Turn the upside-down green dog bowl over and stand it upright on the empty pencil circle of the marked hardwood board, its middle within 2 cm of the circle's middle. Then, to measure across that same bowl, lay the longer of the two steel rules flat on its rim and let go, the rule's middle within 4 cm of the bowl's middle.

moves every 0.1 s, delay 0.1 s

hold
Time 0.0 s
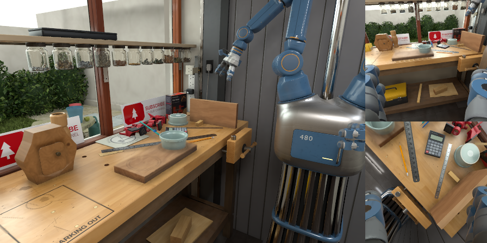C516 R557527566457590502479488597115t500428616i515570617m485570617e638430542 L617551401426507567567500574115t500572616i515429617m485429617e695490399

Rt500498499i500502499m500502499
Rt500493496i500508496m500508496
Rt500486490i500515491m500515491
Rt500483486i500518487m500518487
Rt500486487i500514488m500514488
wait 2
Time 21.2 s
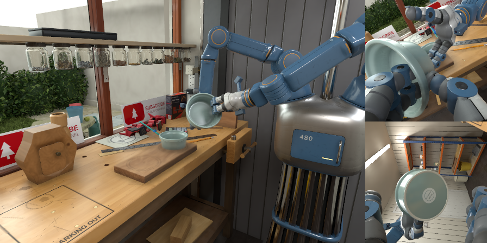C516 R516554484477493403495600494115t500428616i515570617m485570618e544482537 L536547458437541566578530555003t500509614i513481618m484486615e636485426

R497495518519496533500t500509500i500491500m499491500 L498501495487512506500i505519488
R500492515519494533500t500512500i500488500m500488500 L498501495487512506500
R502487512518491533500t500511499i500489499m500490499 L498500496487512506500
R504484510517487533500t500510499i500489499m500491499 L498501496487511506500
R505482508517485532500t500511499i500489499m500490499 L498501495488511506500
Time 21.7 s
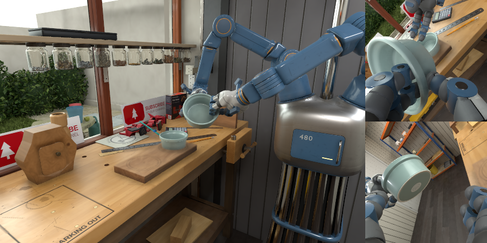C516 R514550493483517403436573524098t500439616i515559618m485560618e550469537 L535548455448553567584548526003t500509614i513481618m484485616e631486431

R506481507517485532500t500512500i500488500m500489500 L498500495488512506500
R507480506517485532500t500512500i500487500m500488500 L498501496487511506500t499487491i504516489m500510494
R507480506517485532500t500512500i500487500m500488500 L498500496487511506500
R507481506517484532500t500512500i500488500m500488500 L498500496488512506500
R506482504516483531500t500512500i500488500m500488500 L498501495488512506500
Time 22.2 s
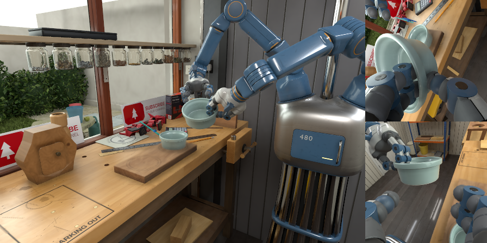C516 R517540496492542409402512514067t500454616i515543617m485545618e563452537 L533549453457565563580559494003t500509614i514484617m485484617e627488436

R505485499515481530500t500511500i500490500m500488500 L497501496487511506500
R503488494514479528500t500504499i500497499m500497499 L498501496487511506500t499488491i504515490m499512492
R502491489514476526500t500510497i500492498m500492498 L498501496488512506500
R502494484513474525500t500503500i500498500m500496500 L497500495488512506500
R502496480513472524500t500506498i500495499m500494499 L498500495488511506500
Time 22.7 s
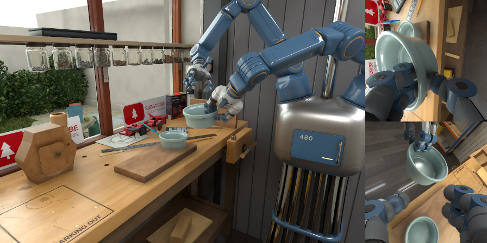C516 R519532495495562422414458472043t500467615i515531617m485533617e575442538 L532551450464575555569561461003t500509614i515484617m485483617e624491441

R501497479513471523500t500499501i500500501m500499501 L498501496488510506500
R501499479513472522500t500503500i500498500m500497500 L499501496490509505500
R501500479512473521500t500508498i500494499m500493498 L499500497492508504500
R501503481511475519500t500498501i500501501m500501500 L499499499495506503500
R501507483509479516500 L499499499497503502500t499488492m498514491
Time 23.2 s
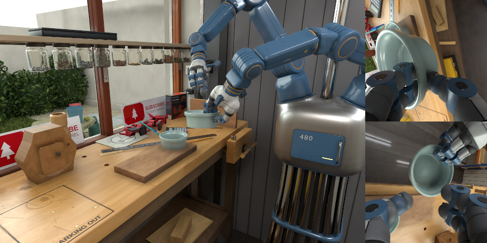C516 R520532483502579439466443425032t500473615i515527616m485527617e577441534 L531552448467583545554556437003t500509614i515485616m486483617e622491444

R501509487507484511500m500504501
R501509491505488507500t500497501
R501508495503493504500
R501506498501497502500
R501503499500499501500
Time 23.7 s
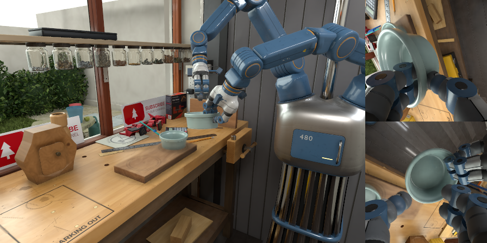C516 R520536476502587450501450413038t500469616i515529618m485529617e575442530 L530552448467584543551554433003t500510615i515485616m486483617e622491445

hold
hold
R501504501498500499500
R501510502496500499500
R501519503493501499500
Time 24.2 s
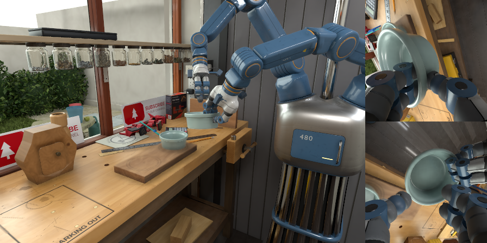C516 R520538476502586449502449414038t500469616i515529618m485530617e574442529 L530552448467584543551554433003t500510615i515485616m486483617e622491445

R501526503490501499500
R501528502491500499500
R501526500493500499500t500503500i500497500m500498500 Li503514491m497514492
R502523498t500505500i500495500m500496500
R502519498t500505500i500494500
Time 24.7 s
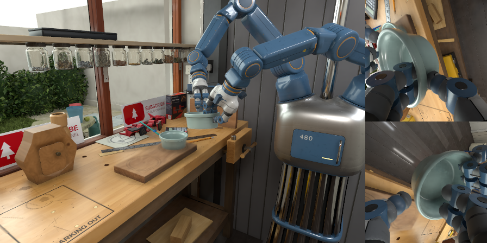C516 R520551477503578437500437422037t500469616i515529618m485529617e565450530 L530552448467584543551554433003t500510615i515485616m486483617e622491445

R501512498t500505500i500495500m500496500
R501507499m500496500
Rt500504498i500496498m500497499
Rt500501500i500499500m500499500
R500499501m500498500
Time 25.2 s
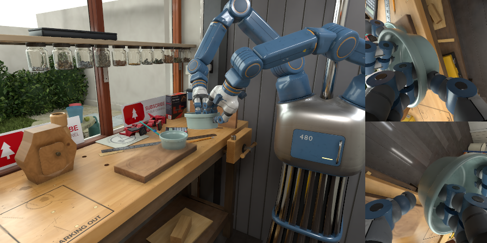C516 R521558476503577437500437423026t500476616i515523617m485524617e561454529 L530552448467584543551554433003t500510615i515485617m485484617e622491445

Rt500504501i500496501m500496501
Ri500495500
Rt500505500i500494500m500495500
Rt500506500i500494500m500494500
Rt500506500i500499500m500494500 Lt500488491m496514491
Rt500506500i500500499m500494500
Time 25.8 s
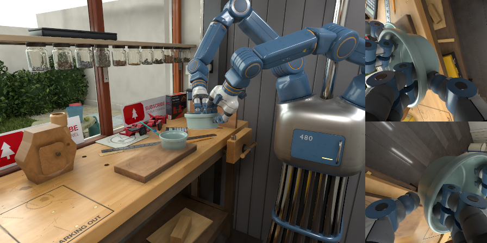C516 R521558476503577437500437423016t500481616i515518618m485519618e561454529 L530552448467584543551554433003t500510615i515485617m485484617e622491445

Rt500506500m500493502
Rt500506499m500495502
Rt500506499m500499498
Rt500506496i500494497m500491494
Rt500511491i500488494m500485490
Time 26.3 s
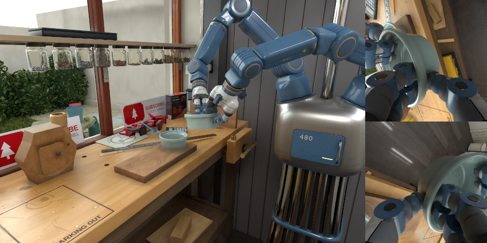C516 R521558476503577437500437423006t500488616i515519618m485515621e561454529 L530552448467584543551554433003t500510615i515485617m485484617e622491445

Rt500515487i500484491m499480487
Rt500514489
Rm499482489
Rt500510493i501489495m499485492
Ri501490495
Rt500512492i501488494m499484491
Rt500514489i501486492m499482489 L501499500500500500500t500494496i502507496m498508496
Lt500501500i500501500m500501500
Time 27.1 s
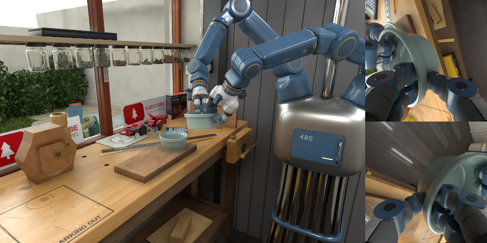C516 R521558476503577437500437422003t500489615i515516617m485514619e561454529 L530552448467584543551554433003t500510615i515485617m485484617e622491445

Ri501487492 Li500499500m500499500
Lt500501500i500498500m500498500
Rt500511492i501490494m498486492 Lt500502499i500498499m500498499
Rt500510494i501491495m498487493 Lt500502499i500497499m500497499
Lt500513500i500491500m499491500
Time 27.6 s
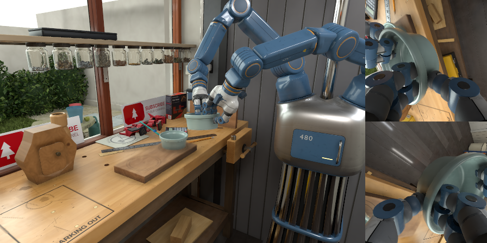C516 R521558476503578437500437422003t500489615i515516617m485513619e561454529 L530552448467584543551554433009t500513615i515482617m486481617e622491445

Lt500518499i500484500m499487500
Lt500521499i500488501m499490501
Lt500511500i500494500m500495500
Rt500512492i502489494m498485491 Lt500503501i500500501m500499500
Li500501500m500501500
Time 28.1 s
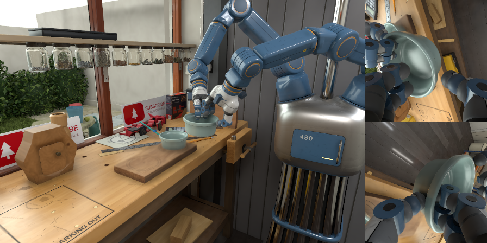C516 R521558476503578437500437422004t500488615i514517617m485514620e561454529 L530552448467584543551554433039t500532615i515470617m485471617e622491444

hold
hold
L501498500
L501494500
L502488499
L502481498
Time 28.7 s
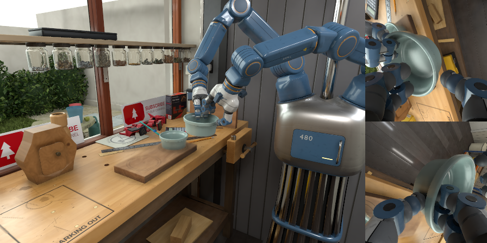C516 R521558476503578437500437422004t500488615i514516617m485514620e561454529 L530550448467584543551554433037t500530616i515471617m485472617e622490444

L505477494
L510476488
R500500500 L517479479
R498502499 L523482471
R494504499499501500500 L527485466
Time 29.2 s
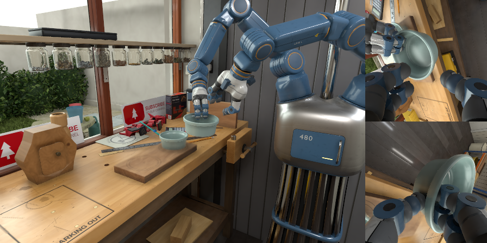C516 R520559476503578437500437422004t500488615i514516617m485514620e561454529 L536539440467584543551554433036t500530616i515471617m485472617e626483441

R491506499499502500500e494507494 L529487462e519485483
R488507498500505500500e494507494 L531489461
R485505497500509500500e495506497 L531489460
R484503498500512500500t500511493i503489494m497485491 L529489462
R484500498501515499500 L526491467
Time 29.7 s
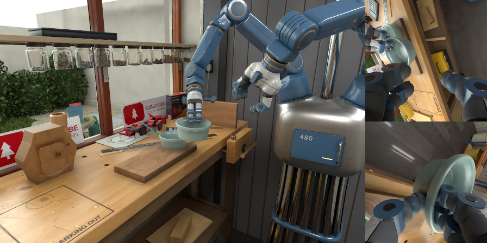C516 R514563474497578438492438422004t500488615i514516617m485514620e558457526 L552532418466584543551555434036t500530616i515471617m485472617e638474431

R484498497501518499500 L520493475
R484497497501519500500 L514495484
R484497498501519500500 L508497492
R484497498501518500500 L503499497
R484497497501518500500
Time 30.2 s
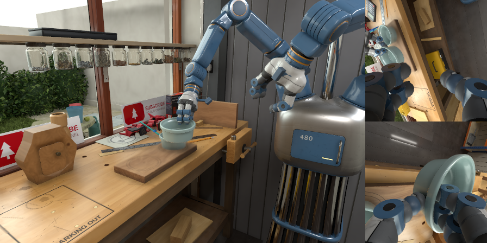C516 R504563473478581445464441428004t500488615i515516617m485514620e558457524 L561529408467584543551555433036t500530616i515471617m485472617e644473426

R484497497501519500500
R484497497501519500500
R484497497501518500500
R482500497501518500500
R480506496501518500500
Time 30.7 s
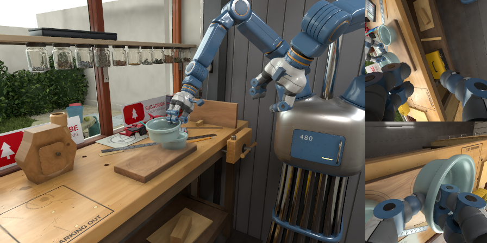C516 R495563471462582458440443443004t500488615i515516617m485514620e558457520 L560529408467584543551554433036t500530616i515471617m485472617e644474425

R477514495501517500500i503489493m496484490
R475521495502516500500t500512492i503488492m496483489
R475526496501514500500t500513491i503487492e484529487
R478529496501512500500t500515489i503486491m496481487e483532491
R483528498501509501500
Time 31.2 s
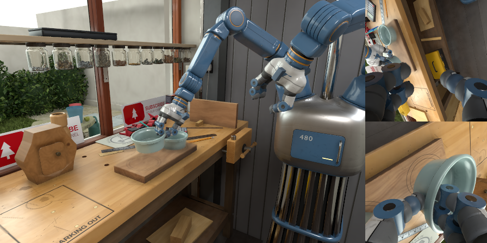C516 R483575468452584474425446462004t500488615i515516617m485513620e552469511 L560529408467584543551554433036t500530616i515471617m485472617e644474425

R489523498500505501500t500514490
R494517499
R498510500
R499504500
L501499501
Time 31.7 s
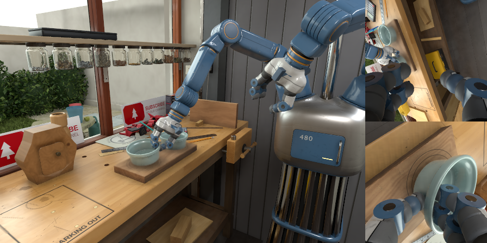C516 R480587467451584478422446467003t500488615i515516617m485513619e547480508 L560529408467584543551554433036t500530616i515471617m485472617e644474425

hold
hold
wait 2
R499496500
hold
hold
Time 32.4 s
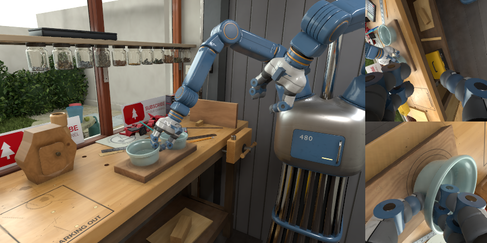C516 R479586467451584478422446467003t500488615i515516617m485513619e546481508 L560529408467584543551554433036t500530616i515471617m485472617e644474425

R499498500
hold
hold
R500500500499500502500
R500503499496500503500e493507520
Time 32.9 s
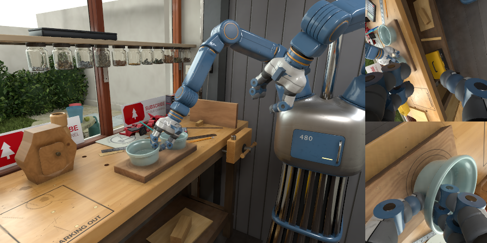C516 R479586467451584478423446467003t500488615i515516617m485513619e547481508 L560529408467584543551554433036t500530616i515471617m485472617e644473425

R499506498493500504500
R499507498492500505500
R499506498493500505500
R499504498496500504500
R500503499498500502500
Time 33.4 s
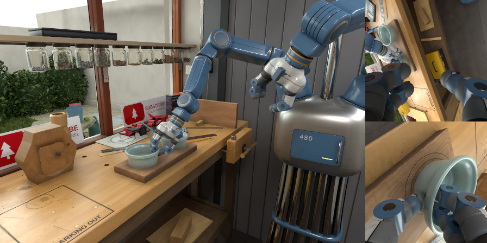C516 R479591466445578469426438474003t500488615i515516617m485513619e541489522 L560529408467584543551554433036t500530616i515471617m485472617e644474425

R501501500t500511492i502489493m498485490
Rt500504498i501496498m499494497
Rt500499500i500501500m500501499
Rt500499500m500502499
R501500500t500498500i500502500m500502499
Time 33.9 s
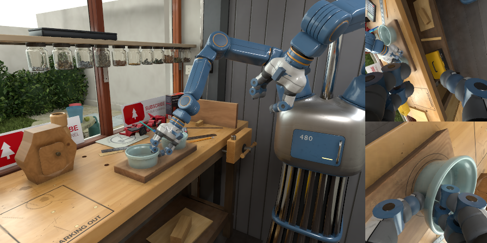C516 R479592466445577468427437474006t500487616i514517617m485514619e540492524 L560529408467584543551554433036t500530616i515471617m485472617e644474425

Rt500498500m500502499
Rt500494500i501505500m500506499
Rt500486499i501512499m499512498
Rt500484500i501514500m499513499
Rt500488500i500509500
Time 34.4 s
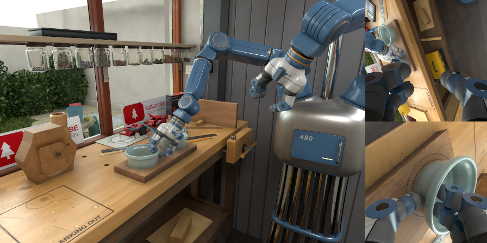C516 R479592466444577468427437474021t500479615i515523617m485521617e540492524 L560529408467584543551554433036t500530616i515471617m485472617e644474425

Ri500504500m500506500
Ri500499500m500502500
Ri500499500
R500496501
R501492501
R503485501
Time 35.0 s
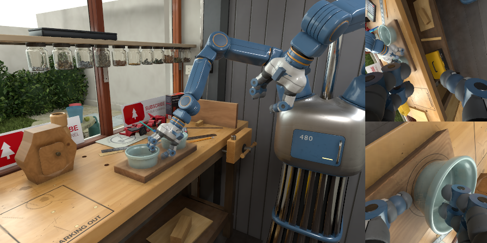C516 R479591466444577468427437474036t500470616i515529617m485528617e541491524 L560529408467584543551554433036t500530616i515471617m485472617e644474425

R504479502500501500500
R507473503499503499500
R510467504499506497500
R513465507499509495500
R515465510498511494500
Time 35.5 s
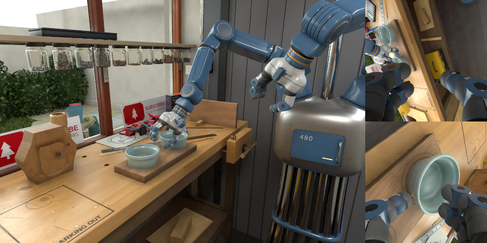C516 R482579467444578470425438479036t500470616i515529617m485528617e545478523 L560529408467584543551554433036t500530616i515471617m485472617e644474425

R515470518498513493500e520465500
R514476527498514492500e519470505
R513484536499513492500e517476510
R511491543499512493500
R510495548498512494500
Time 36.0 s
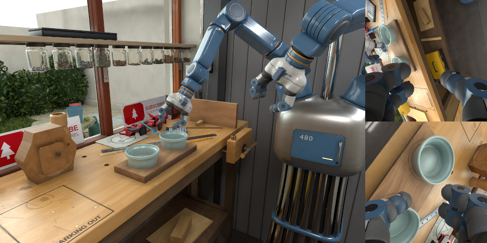C516 R490564479449584480414448500036t500470616i515529617m485528617e555460525 L560529408467584543551554433036t500530616i515471617m485472617e644474425

R510496549498511494500
R509497550499511494500
R509496549499511493500
R510496549498512493500
R510496549498512494500
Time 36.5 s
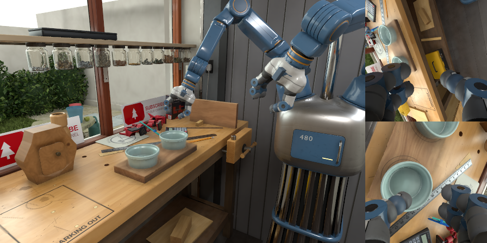C516 R495561506456589488411459521036t500470616i515529617m485528617e562453536 L560529408467584543551554433036t500530616i515471617m485472617e644474426

R509496549499511494500
R509497548499511494500
R508497544498510494500
R507497537498509495500
R505498528499506496500
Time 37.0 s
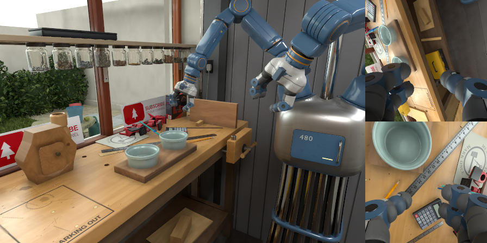C516 R500559533465593494414470541036t500470616i515529617m485528617e569451551 L560529408467584543551554433036t500530616i515471617m485472617e644474426

R503498518500504498500
R501499509500502499500
hold
hold
hold
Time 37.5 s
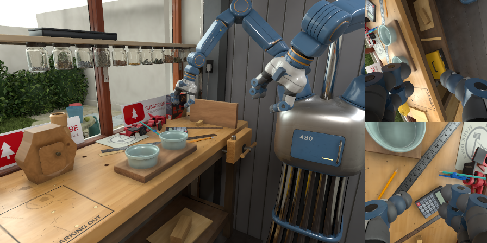C516 R501558542468595495416474547036t500470616i515529617m485528617e571451555 L560529408467584543551554433036t500530616i515471617m485472617e644474425

hold
R501500500
R501501500
R501502501
R501501501
hold
